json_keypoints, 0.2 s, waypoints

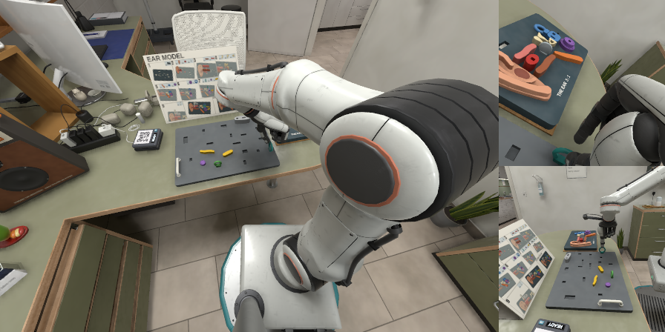R 498 62 87, 2 -6 -100, 18 -98 6, 4, tips 22 48 177, 23 85 178, 9 62 105, -14 57 94, -31 56 85. Camera 12 157 602, 56 0 -83, 0 -100 0
{"arm": {"points": [495.9, 68.7, 207.3, 495.7, 73.8, 86.8, 500.0, 50.4, 88.2], "thumb": [21.6, 48.2, 176.6], "index": [22.7, 84.7, 178.0], "middle": [8.6, 61.9, 105.3], "ring": [-14.1, 56.9, 94.2], "little": [-30.5, 55.7, 84.7]}}

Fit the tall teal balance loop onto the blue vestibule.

{"arm": {"points": [495.3, 69.4, 194.9, 495.1, 74.4, 74.4, 499.3, 51.0, 75.8], "thumb": [21.5, 49.1, 176.2], "index": [22.5, 85.2, 178.1], "middle": [8.4, 61.8, 105.3], "ring": [-14.1, 56.9, 94.3], "little": [-30.2, 55.9, 84.7]}}
